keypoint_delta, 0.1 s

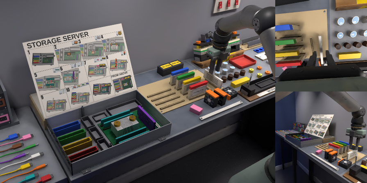R 403 739 1260, 0 100 0, 85 0 53, 31. Camera 825, 2 57 82, 100 -4 0

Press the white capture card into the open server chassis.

R500503500500500501500500501
